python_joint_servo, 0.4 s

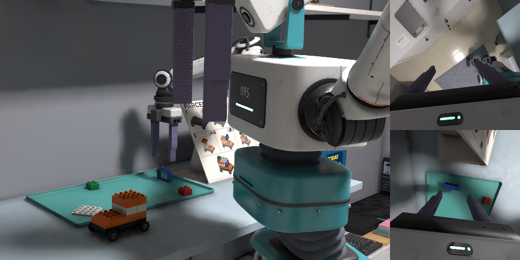R joints 58 120 -81 93 106 -71 124, 173 -671 97, 0 1 -100, -45 89 1, 78. L joints -6 133 24 82 132 -107 10, 372 427 428, 0 0 -100, 0 -100 0, 128. Torso joints 389. Base. Camera 537 1010 507, -26 -95 -18, -96 27 2
right.servo_j([1.020, 2.098, -1.417, 1.616, 1.847, -1.241, 2.167])
right.gripper.move(0.078)
left.servo_j([-0.102, 2.318, 0.411, 1.435, 2.309, -1.862, 0.181])
left.gripper.move(0.128)
torso.move(0.389)
base.move(0.000, 0.000, 0.000)

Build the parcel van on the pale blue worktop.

right.servo_j([1.021, 2.059, -1.498, 1.537, 1.857, -1.172, 2.149])
